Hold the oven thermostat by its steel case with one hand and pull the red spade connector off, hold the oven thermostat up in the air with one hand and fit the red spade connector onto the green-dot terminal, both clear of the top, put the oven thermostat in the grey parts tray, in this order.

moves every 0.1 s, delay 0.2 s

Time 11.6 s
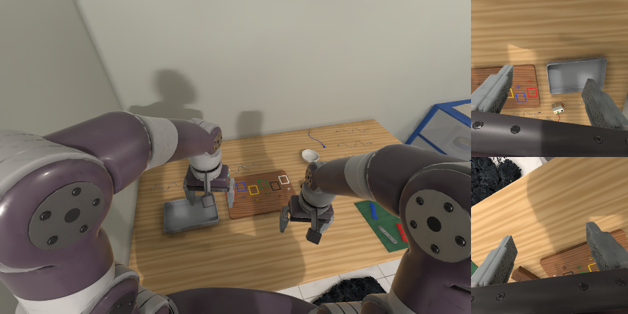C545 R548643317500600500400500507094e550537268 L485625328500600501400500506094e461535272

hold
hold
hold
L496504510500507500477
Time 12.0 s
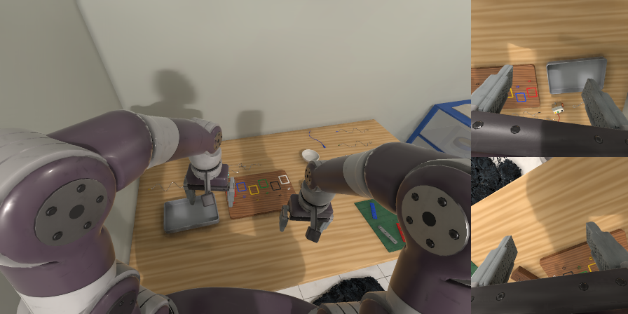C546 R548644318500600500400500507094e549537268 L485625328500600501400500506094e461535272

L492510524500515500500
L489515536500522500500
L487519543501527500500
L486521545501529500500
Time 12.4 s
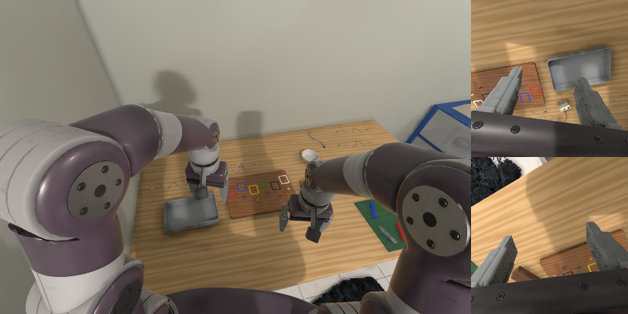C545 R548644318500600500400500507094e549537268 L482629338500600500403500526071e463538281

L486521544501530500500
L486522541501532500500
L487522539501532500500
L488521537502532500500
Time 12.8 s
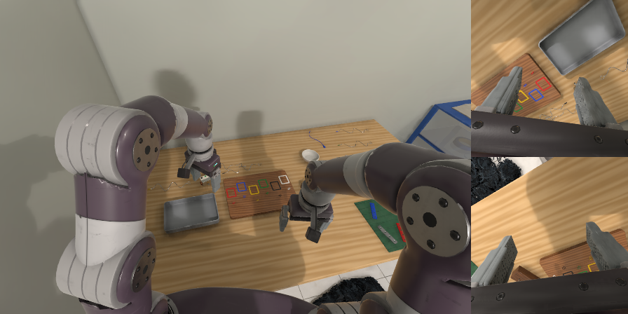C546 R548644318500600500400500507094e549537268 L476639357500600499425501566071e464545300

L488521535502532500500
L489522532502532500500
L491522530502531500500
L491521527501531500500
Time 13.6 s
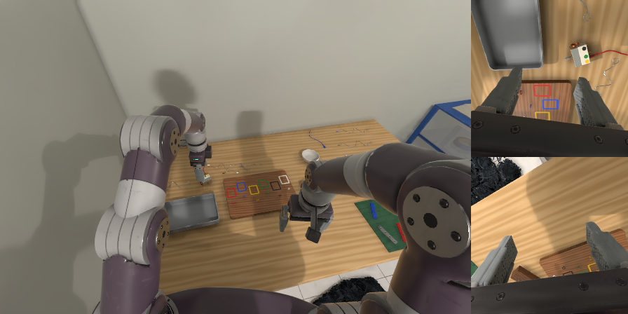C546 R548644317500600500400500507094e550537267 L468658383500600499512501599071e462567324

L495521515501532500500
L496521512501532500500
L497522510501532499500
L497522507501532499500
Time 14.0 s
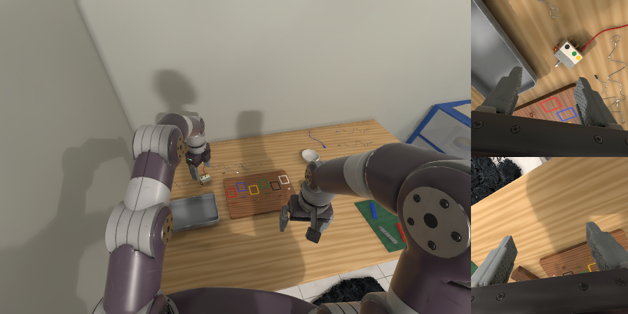C546 R548644317500600500400500507094e550537267 L466668390500600499557501582071e461578330

L498520504501530500500
L499516502501524500500
L500511501501517500500
L500505499501509500500
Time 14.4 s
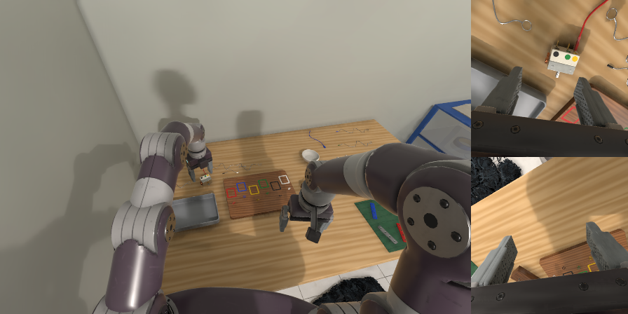C546 R548644317500600500400500507094e550537267 L465677393500600499587500550071e461585334

L500501499501503500500
hold
hold
hold
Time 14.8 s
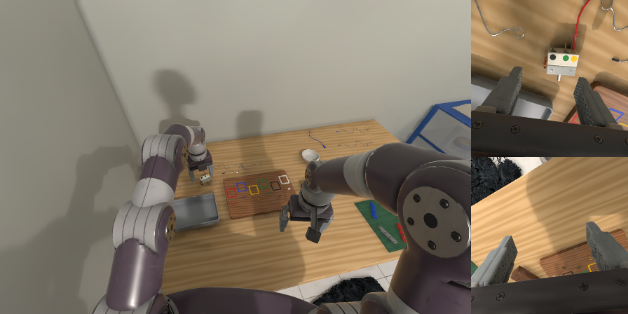C546 R548644317500600500400500507094e550537267 L465678393500600500591500542071e461586334

hold
L500498498
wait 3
L507505501500495500500
L513512502500491500500
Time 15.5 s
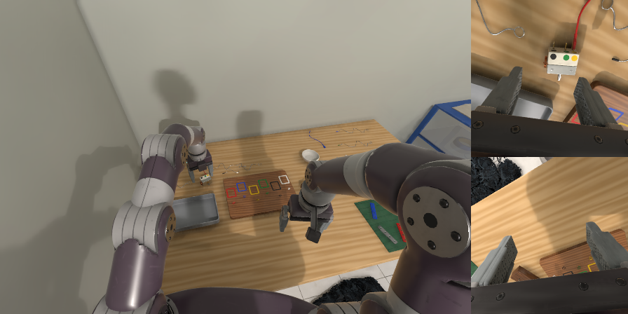C546 R548644317500600500400500507094e550537267 L465678393500600500591500542071e461585334

L510520501500493500500
L505525501500497500500
L501523499
L500516499501500500493
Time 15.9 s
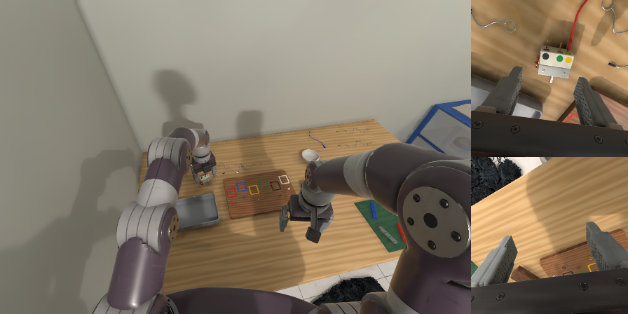C546 R548644317500600500400500507094e549537267 L469685394500600500586500551071e463593336

L500509499
L500503499
L500501499
hold
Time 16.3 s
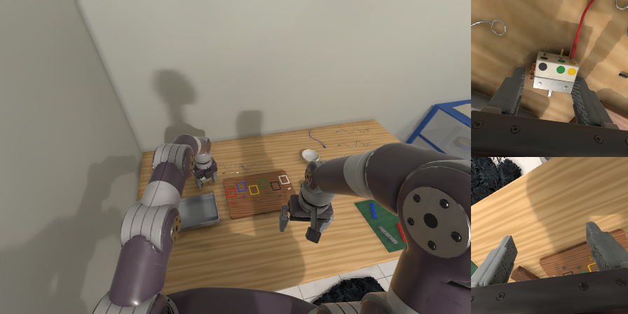C546 R548644317500600500400500507094e550537267 L469692394500600500586500551064e463596337

hold
L500499499500500500491
hold
hold
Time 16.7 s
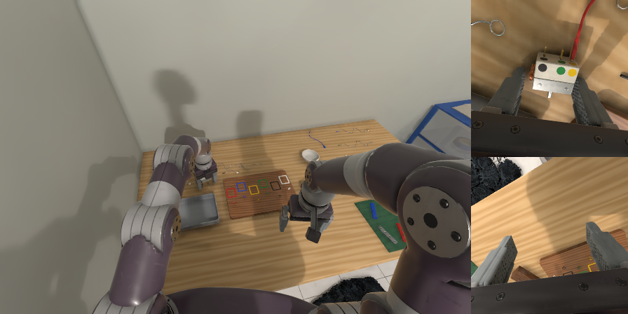C546 R548644317500600500400500507094e550537267 L469692394500600500586500551055e463596337

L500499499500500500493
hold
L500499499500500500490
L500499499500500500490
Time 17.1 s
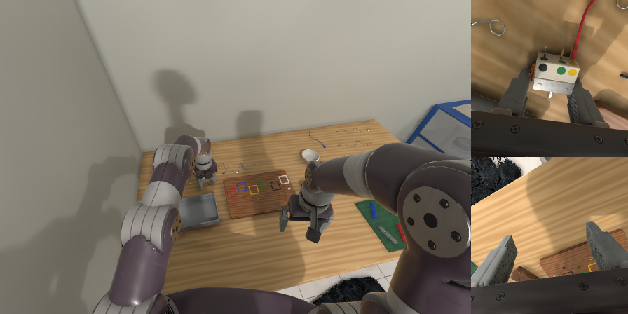C546 R548644317500600500400500507094e550537267 L469692394500600500586500551051e463596337

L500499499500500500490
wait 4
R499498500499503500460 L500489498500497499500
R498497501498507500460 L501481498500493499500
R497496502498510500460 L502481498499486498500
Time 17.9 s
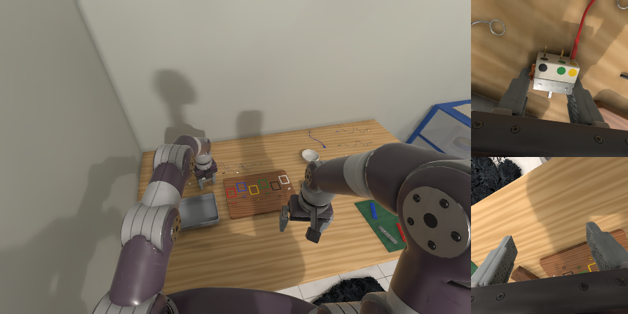C546 R548643317500600499400500509086e549537267 L469690394501600500585500553050e463595336

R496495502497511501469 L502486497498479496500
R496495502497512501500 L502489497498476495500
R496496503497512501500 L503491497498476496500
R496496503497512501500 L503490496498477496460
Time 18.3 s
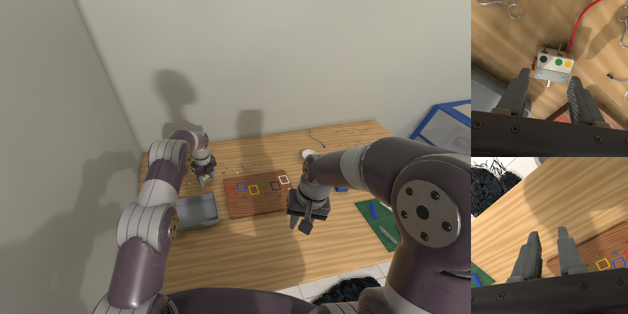C546 R546642319499600495403500525025e549537270 L470684393506600499566497575043e462590335

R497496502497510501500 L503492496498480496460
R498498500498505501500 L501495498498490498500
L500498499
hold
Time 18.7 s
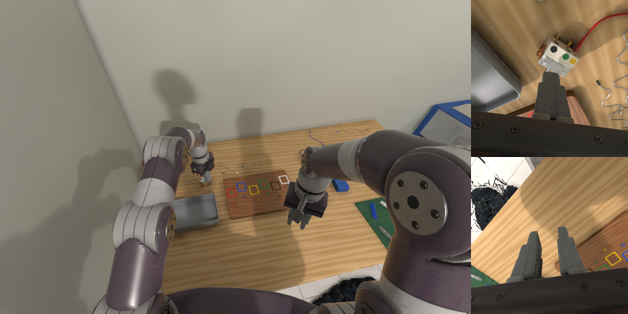C546 R545641320497600491408500538025e549538272 L471681392511599499544496590000e461588335

L500499499500501500540
L499497500501507501540
L498496501501513503540
L498496501501519504531
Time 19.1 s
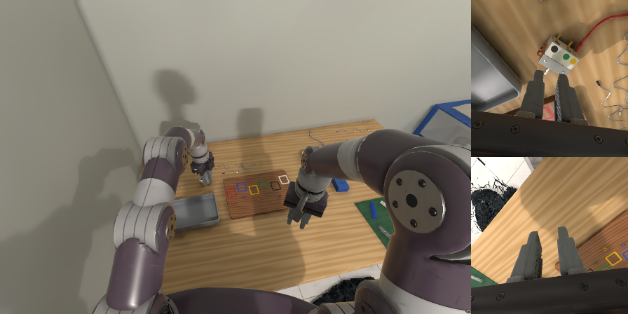C546 R545641320497600491408500538025e549538272 L471681392510599498548497588040e461588335

L497496501502523504500
L497495502502524504500
L497495502502523504500
L498496502502518503500
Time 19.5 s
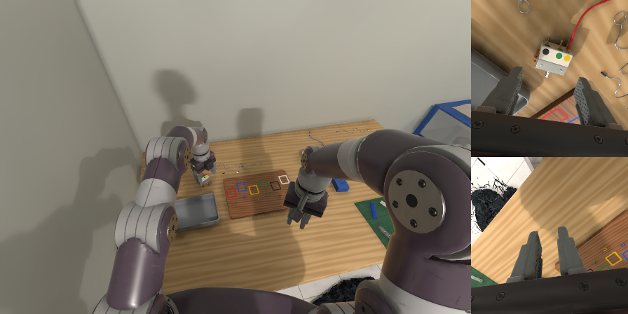C546 R545641320497600491408500538025e549538272 L470679393503600498574499568071e462588335

L499496501502512502500
L499497500501506501500
hold
hold
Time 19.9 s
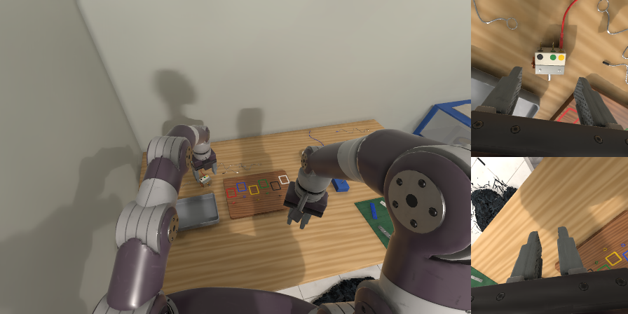C546 R545641320497600491408500538025e549538272 L469678394500600500586500551071e463587334

L500501499
L501507497501495500500
L502515496500490500500
L501521496500489500500
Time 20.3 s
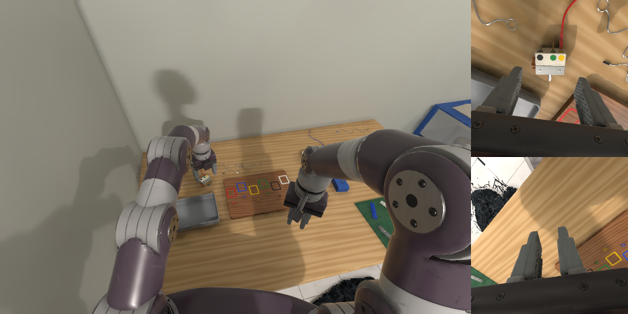C546 R545641320497600491408500538025e549538272 L469680394500600500584500554071e463588334

L501524497500491500500
L500520497500495500500
L500514498501498500493
L500507499
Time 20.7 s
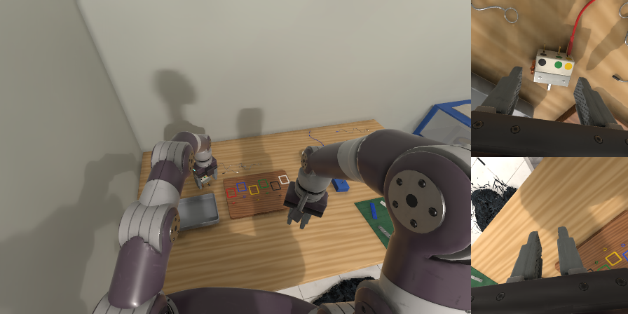C546 R545641320497600491408500538025e549538272 L470690393500600499576500564071e464594336

L500503498
hold
hold
L500499500
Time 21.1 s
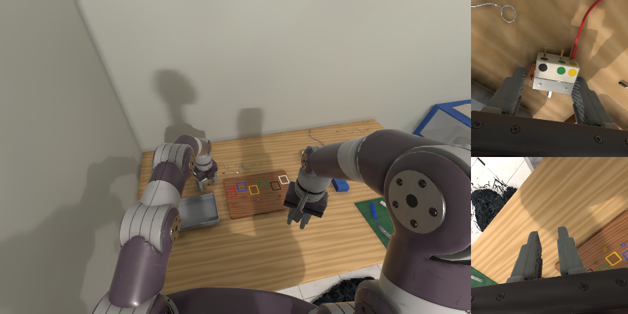C546 R545641320497600491408500538025e549538272 L470692393500600500576500565064e464595336

L500499500500500500491
hold
hold
hold
L500499499500500500493
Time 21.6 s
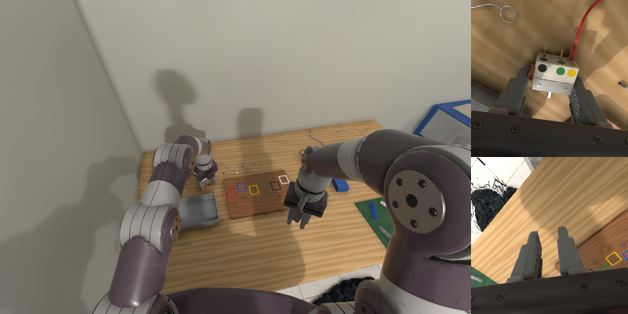C546 R545641320497600491408500538025e549538272 L470692393500600500576500565055e464595336

hold
hold
hold
L500499499500500500490
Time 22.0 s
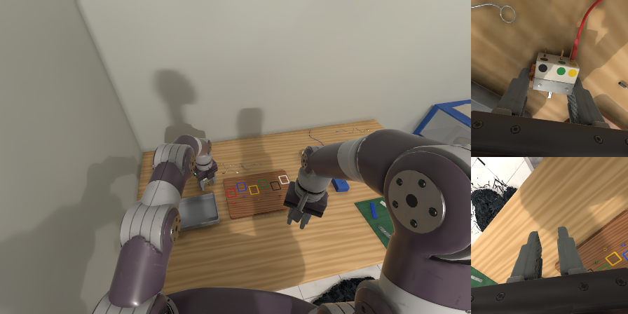C546 R545641320497600491408500538025e549538272 L470692393500600500576500565051e464595336

L500499499500500500490
L500499499500500500490
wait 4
R498497502501502500500 L501490498500497499500
R495494505502505500500 L501481497500493498500
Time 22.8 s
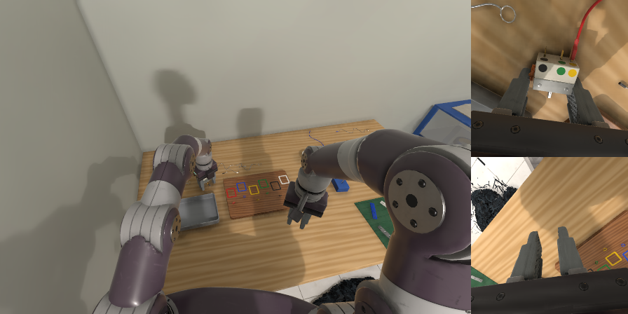C546 R545641320497600491408500538025e549538272 L470692393500600500576500565050e464595336

R493492507503506501500 L501481497499486497500
R493491508503507501500 L502486497498479496500
R492491509503508501500 L503488498498476496500
R492491510503508502500 L503489497498476496500
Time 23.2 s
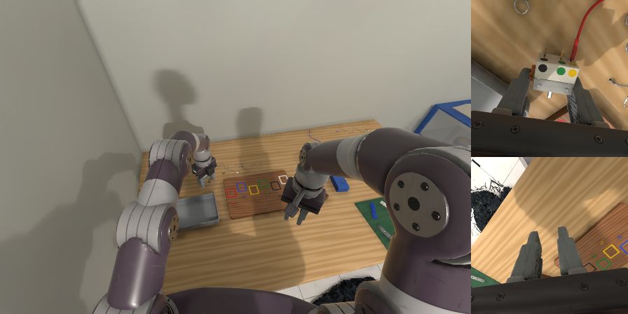C546 R542638323495600495411498546025e549537271 L470685392504600499561498579050e462590335

R492492509503508502500 L503489496497477496500
R492493508503508502500 L504490496497477495500
R492492509503508503500 L504490496497476495500
R492492509503508503500 L504490495496476496500
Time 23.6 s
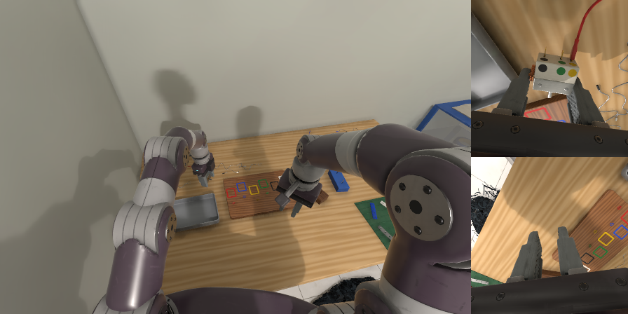C546 R539635328493600500418494557025e548537271 L472681391511599498528498596050e461587334

R492493508502508503500 L504490495495477496500
R492494508502508503500 L505490495495477496500
R492495508502508503500 L505491494495477496500
R492495507502508503500 L505491494494477496500
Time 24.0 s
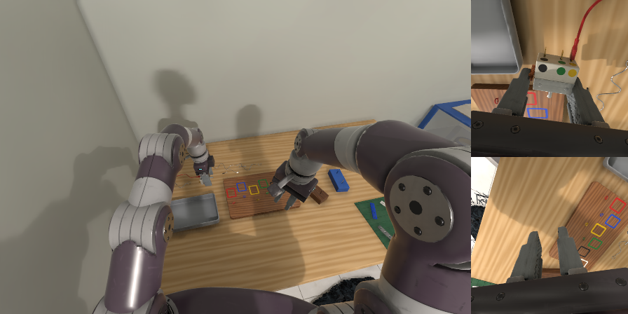C546 R535632332489599505426488566025e548537271 L474677389519598498492504600050e460583333

R492495507501508503500 L505490494494477496500
R493495507501508504500 L506491493493477496500
R493496507501508504500 L506492493493477496500
R493497506501507504500 L506492492493477496500
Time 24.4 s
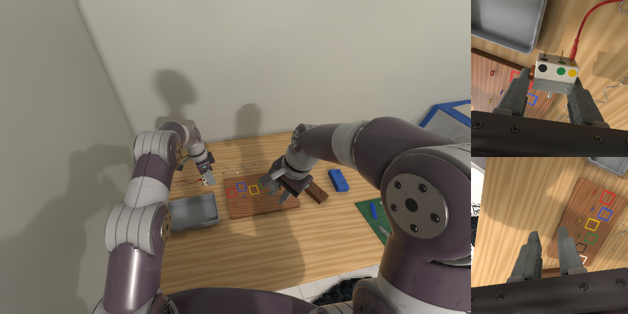C546 R532630336485598508436484575025e548537272 L476674387526597496458515589050e459580331

R492497506501507504500 L506492492492477496500
R493497506500508504500 L506491492491478496500
R493498506500508504500 L507492492491478496500
R493498505500508504500 L507493491491478496500
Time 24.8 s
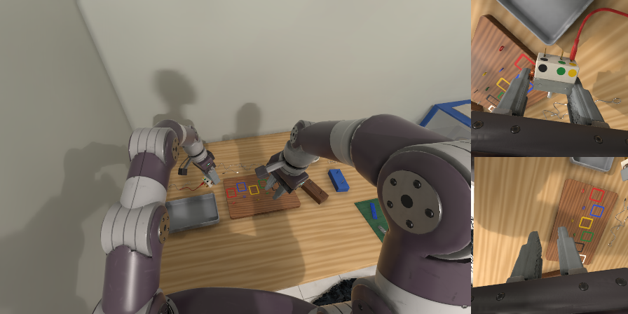C546 R528629339480597511446480582025e548538273 L479670384533594495431527567050e458577330

R493498504500508504500 L508492491491478496500
R493499505499507505500 L508492490490478496500
R493500505499507505500 L508493490489479496500
R494500505499508504500 L508494490489479497500
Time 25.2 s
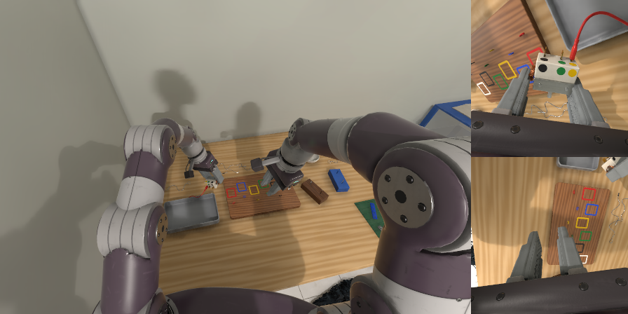C546 R525628342475596512457478588025e547538275 L482668380540592495415539535050e457574328

R494500504499508504500 L508493490489479497500
R494501503499507504500 L509493489488479496500
R494502503499507504500 L509494488488479496500
R494502503498507504500 L509494489488479497500
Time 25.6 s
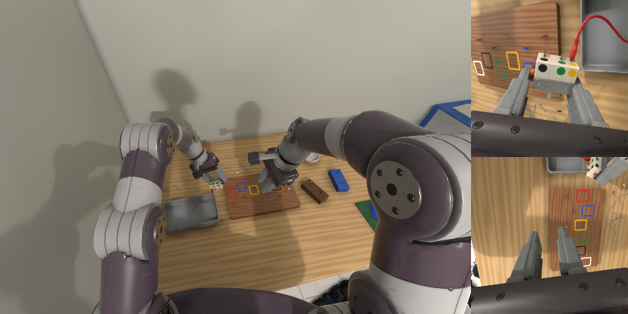C546 R522629344471595514469477592025e547539277 L486665376547588493412547498050e457571326

R494502503498507505500 L509494489487480497500
R494502503498508505500 L509494488487480497500
R495503502498508504500 L510494487487480497500
R495503502498507504500 L510495487486481497500
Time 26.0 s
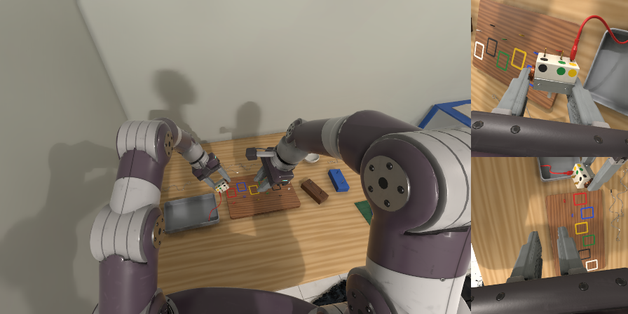C546 R520631346466593514482479596025e547540279 L490663371553585493420546461050e458569324

R495503502497507504500 L510495487486481497500
R495504502497507504500 L511495487486481497500
R495505501497507504500 L511495486485481497500
R495505500497507503500 L511495486484481497500
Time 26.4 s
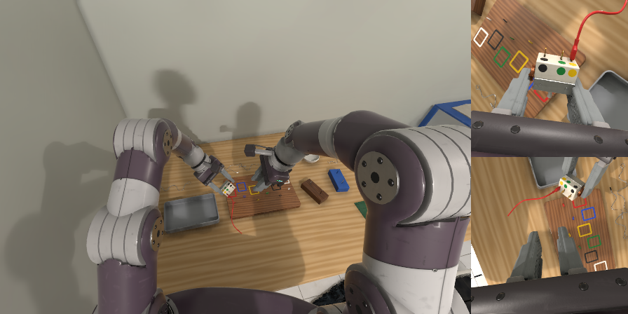C546 R517632347463592514494483598025e546541282 L495661366559581492439538431050e458566322

R495505501497507503500 L511496486484481497500
R495506501497507504500 L511496486485482497500
R496506500496507504500 L511496485484483497500
R496506500496507503500 L512496484484483497500
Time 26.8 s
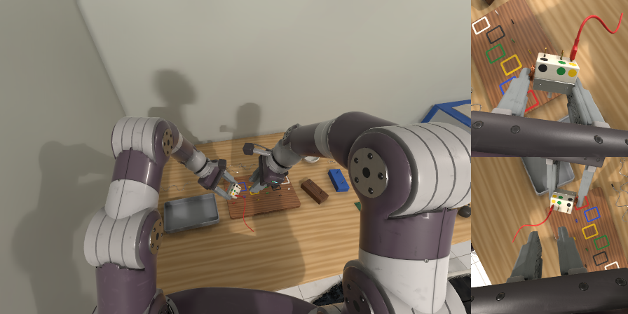C546 R515635348459590513505488599025e546542285 L500660360564576491464520409050e459564320

R495508500495506502500 L510497487487486497500
R495509499494504502500 L507498491491491498500
R496509499495502501500 L503498495495495499500
R497507499496501500500
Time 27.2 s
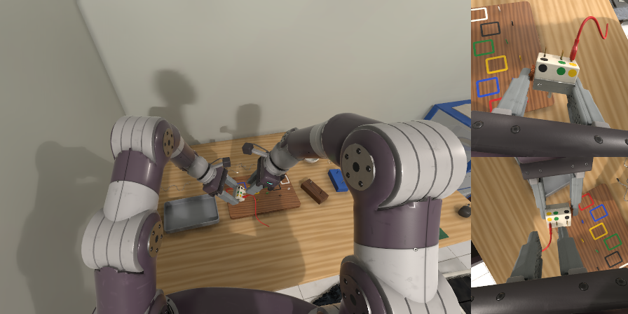C546 R513639349457590510514496599025e545544289 L504659355569572490484502401050e460563319

R498503499 L500499499
R499500499
L500499499
hold
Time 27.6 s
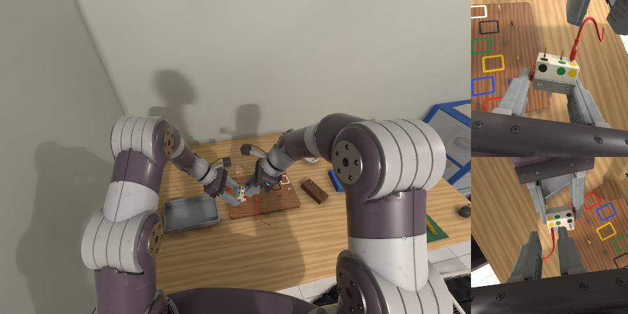C546 R512641349457590507515500599025e545545291 L504659355569571490486501401050e460563319

hold
hold
hold
R500498498
hold
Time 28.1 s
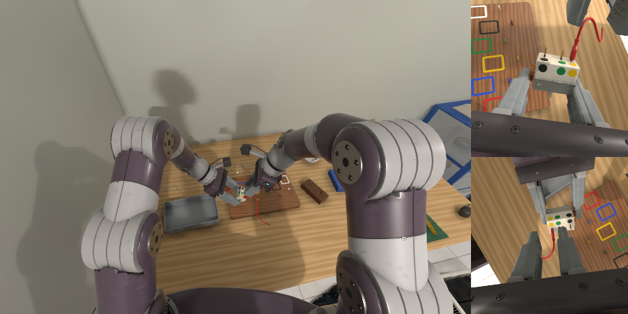C546 R512641349457590507515500599025e545545291 L504659355569571490486501401050e460563319

hold
hold
R500506500
R499513501
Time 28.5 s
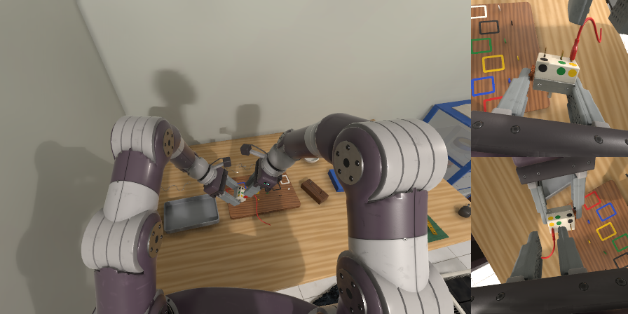C546 R512641348457590507515500599025e545545291 L504659355569571490486501401050e460563319

R497516502500499501500
R495516501
R496513500500500500500
R497508499500500500494
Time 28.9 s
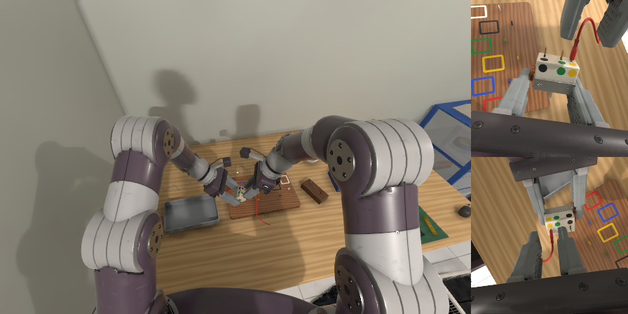C546 R511647349456590506514500599025e544548295 L504659355569571491486501401050e460563319

R498503499
R499501499
hold
hold
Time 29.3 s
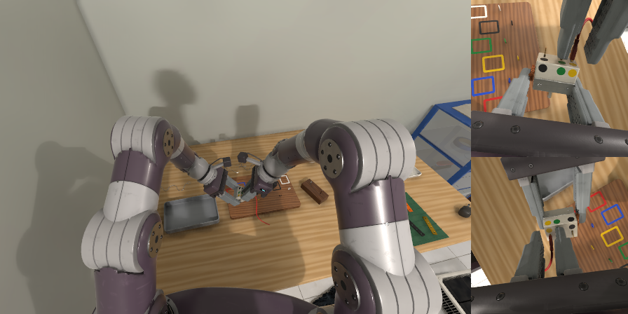C546 R510650349456590506514500599019e543549297 L504659355569571490486501401050e460563319

R500499499500500500490
hold
hold
R500499499501500500493
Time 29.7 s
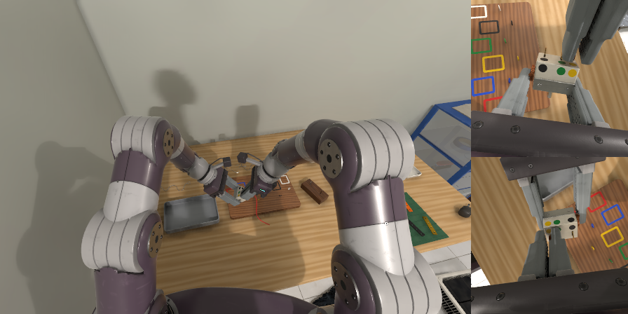C546 R509650349456590506514501599007e543549297 L504659355569571490486501401050e460563319

hold
R500499499500500500500
hold
hold
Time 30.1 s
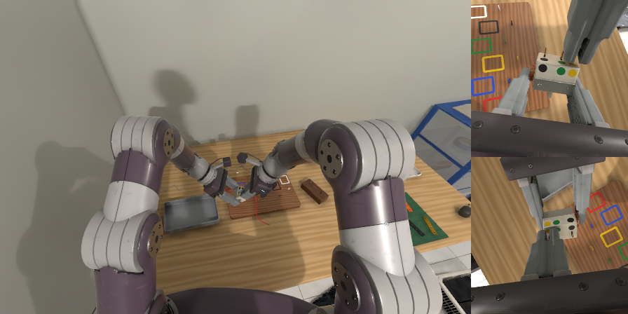C546 R509650349456590506514500599004e543549297 L504659355569571490485501401050e460563319

R502498499499500499500
R504496499499500498500
R505494499499499498500
R506493499499499498500
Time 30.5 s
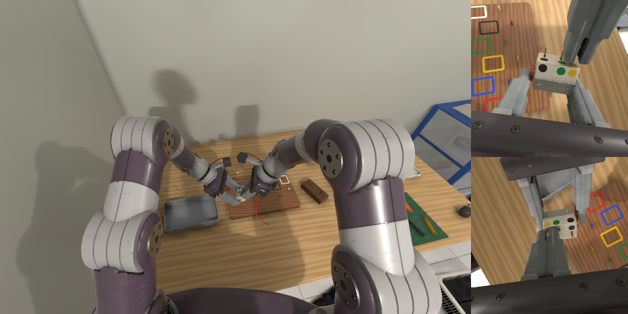C546 R510650350457590505514501599004e543549297 L504659355570571490486501401050e460563319

R506492500499499498500
R507491500
R507491499500500498500
R508491498
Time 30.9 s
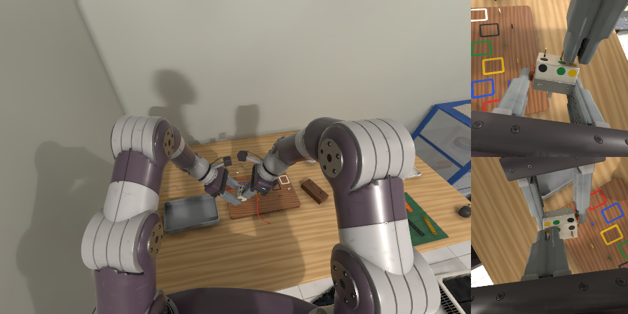C546 R510649350458591503513502599004e543549297 L505658355571570490486500401050e460563319

R508491498
R508491499
R504495498
R502497498
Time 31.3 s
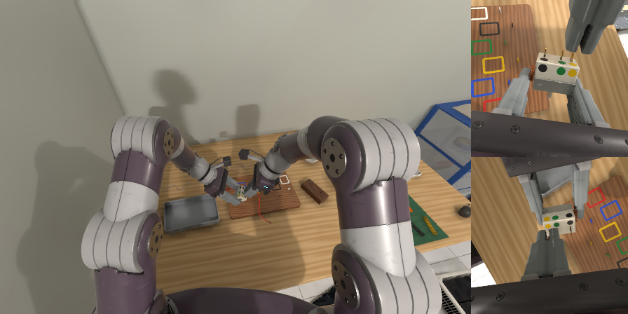C546 R513647350459591504513502599004e544548295 L504659355570571490486501401050e460563319

R501498499
hold
R500499499
hold
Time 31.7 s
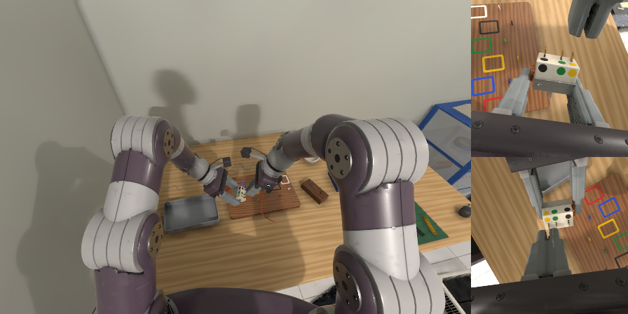C546 R514646350460591503513502599004e544548295 L504659355569571490486501401050e460563319

hold
R500500502500500501500
R500502506501500502500
R498504506501501502500
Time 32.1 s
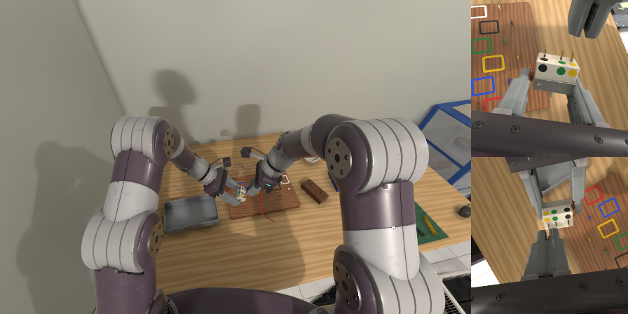C546 R514646350459591503513502599004e544548296 L504659355569571490486501401050e460563319

R496505504501501502500
R496504501
R497502500
R498501499
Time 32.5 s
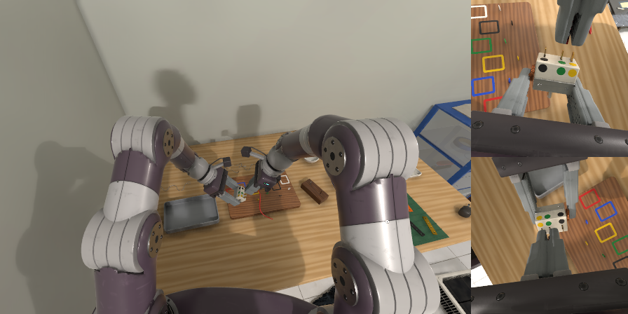C546 R512648352457590504513501599004e544550298 L504659355569571490486501401050e460563319

R498501499
R498502499500500501500
R498502499
R498502499500500501500
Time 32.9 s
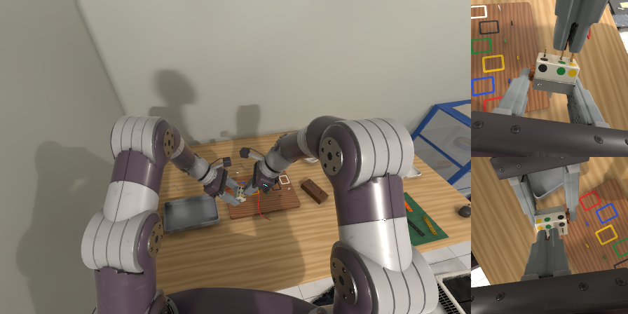C546 R511649352456590505513501599004e544550298 L504659355569571490486501401050e460563319

R497503499
R497502499501500501500
hold
hold
